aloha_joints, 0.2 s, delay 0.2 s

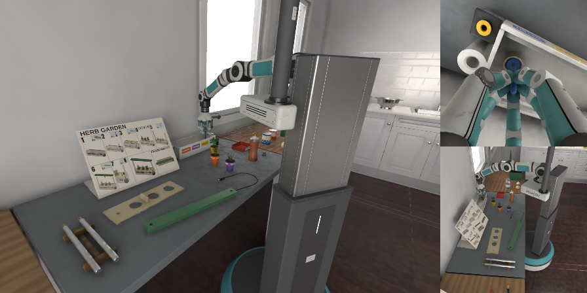R joints -14 87 34 -1 61 -77, 754 177 96, -3 -2 -100, -4 100 -2, 6, tips 0 -11 147, 11 -3 147, 6 9 147, -7 9 147, -11 -3 147. Torso joints 877. Base. Camera -663 626 547, 87 -35 -35, -36 -93 4
[-0.252, 1.520, 0.588, -0.012, 1.067, -1.349, 0.04, 0.000, -0.011, 0.147, 0.011, -0.003, 0.147, 0.006, 0.009, 0.147, -0.007, 0.009, 0.147, -0.011, -0.003, 0.147, 0.877, 0.000, 0.000, 0.000]

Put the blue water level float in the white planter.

[-0.275, 1.318, 0.846, -0.013, 1.010, -1.333, 0.17, 0.000, -0.023, 0.147, 0.021, -0.007, 0.146, 0.013, 0.018, 0.146, -0.014, 0.018, 0.146, -0.022, -0.007, 0.146, 0.877, 0.000, 0.000, 0.000]
